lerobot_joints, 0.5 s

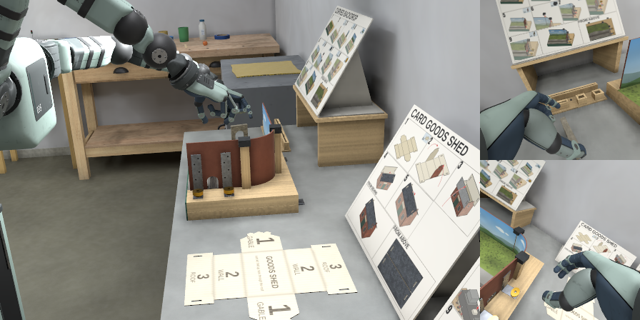R joints 157 4 3 114 -7 -4 14, 542 -140 260, 3 31 -95, 100 -9 0, 34, tips 12 16 104, 20 62 105, 5 63 105, -9 34 56. L joints 88 59 64 46 16 -37 -48, 615 474 83, 13 -56 -82, -98 -22 0, 50, tips 13 3 104, 13 -82 105, 5 -37 62, -8 -34 55. Torso joints 782. Base. Camera 547 -1292 590, 3 94 -35, 100 -6 -5
{"right_j1.pos": 157.2, "right_j2.pos": 3.9, "right_j3.pos": 3.3, "right_j4.pos": 113.6, "right_j5.pos": -6.7, "right_j6.pos": -4.3, "right_j7.pos": 13.9, "right_grip.pos": 42, "right_thumb_x.pos": 12.4, "right_thumb_y.pos": 15.9, "right_thumb_z.pos": 104.4, "right_index_x.pos": 19.7, "right_index_y.pos": 62.2, "right_index_z.pos": 105.1, "right_middle_x.pos": 5.0, "right_middle_y.pos": 62.5, "right_middle_z.pos": 105.3, "right_ring_x.pos": -8.6, "right_ring_y.pos": 33.9, "right_ring_z.pos": 55.6, "left_j1.pos": 87.7, "left_j2.pos": 59.2, "left_j3.pos": 63.8, "left_j4.pos": 46.5, "left_j5.pos": 15.6, "left_j6.pos": -36.9, "left_j7.pos": -48.3, "left_grip.pos": 62, "left_thumb_x.pos": 12.6, "left_thumb_y.pos": 3.1, "left_thumb_z.pos": 104.3, "left_index_x.pos": 12.7, "left_index_y.pos": -81.8, "left_index_z.pos": 105.1, "left_middle_x.pos": 5.1, "left_middle_y.pos": -36.8, "left_middle_z.pos": 62.3, "left_ring_x.pos": -8.3, "left_ring_y.pos": -34.1, "left_ring_z.pos": 55.3, "t1.pos": 782.1, "forward.pos": 0.0, "left.pos": 0.0, "turn_left.pos": 0.0}

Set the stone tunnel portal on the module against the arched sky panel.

{"right_j1.pos": 157.1, "right_j2.pos": 3.9, "right_j3.pos": 3.3, "right_j4.pos": 113.5, "right_j5.pos": -6.7, "right_j6.pos": -4.3, "right_j7.pos": 13.9, "right_grip.pos": 42, "right_thumb_x.pos": 12.6, "right_thumb_y.pos": 16.0, "right_thumb_z.pos": 104.2, "right_index_x.pos": 19.7, "right_index_y.pos": 62.2, "right_index_z.pos": 105.1, "right_middle_x.pos": 5.0, "right_middle_y.pos": 62.2, "right_middle_z.pos": 105.2, "right_ring_x.pos": -8.6, "right_ring_y.pos": 33.8, "right_ring_z.pos": 55.7, "left_j1.pos": 86.6, "left_j2.pos": 58.5, "left_j3.pos": 64.1, "left_j4.pos": 45.0, "left_j5.pos": 14.8, "left_j6.pos": -37.3, "left_j7.pos": -48.1, "left_grip.pos": 62, "left_thumb_x.pos": 12.5, "left_thumb_y.pos": 3.3, "left_thumb_z.pos": 104.3, "left_index_x.pos": 12.7, "left_index_y.pos": -81.1, "left_index_z.pos": 105.7, "left_middle_x.pos": 5.1, "left_middle_y.pos": -37.1, "left_middle_z.pos": 62.0, "left_ring_x.pos": -8.3, "left_ring_y.pos": -33.3, "left_ring_z.pos": 55.4, "t1.pos": 782.1, "forward.pos": 0.1, "left.pos": -0.1, "turn_left.pos": 0.0}
